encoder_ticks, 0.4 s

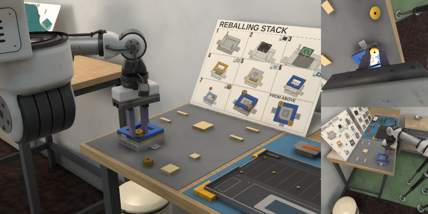R joints -110 95 89 128 -95 -88 65, 503 270 57, 0 0 -100, -99 -12 0, 24. Torso joints 601. Base. Camera 189 -650 471, 36 87 -34, 92 -40 -5
797,3129,3061,3506,970,1050,2785,24,601,0,0,2048

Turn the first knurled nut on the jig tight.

795,3104,3056,3508,986,1032,3416,0,604,0,0,2048
